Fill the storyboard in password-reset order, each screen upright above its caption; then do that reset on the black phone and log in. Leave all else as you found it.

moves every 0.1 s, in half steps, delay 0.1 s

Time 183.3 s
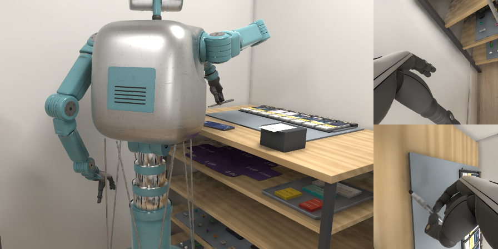C513 R543576672524589462534529589000t518536607i519555608m507544565e576493628 L411670621505599513467514407096t515512623i521394624m504394625e386561567

R510504558513468517500e521506483
R508506556513468517500
R508506556513468517500
R510508556511468516500
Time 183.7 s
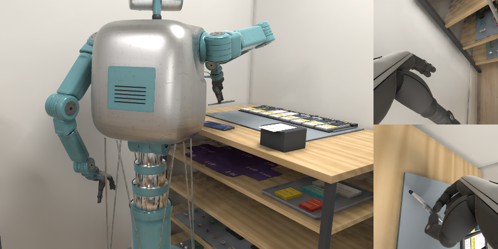C513 R544577684521595475509523597000t518536607i519555608m507544565e580495625 L410670621505599513467514407096t515512623i521394624m504394625e386561567

R510506556511468516500
R510508556513468517500
R508510556513468519500
R510510556511466516500
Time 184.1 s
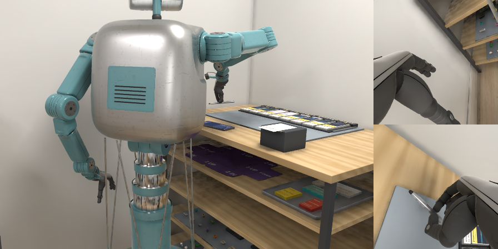C513 R546579697514598487484515598000t518536607i519555608m507544565e582501624 L411670621505599513467514407096t515512623i521394624m504394625e386561567

R510510558511466516500
R510510560513468517500
R511514567511474514500
R513520573510478510500
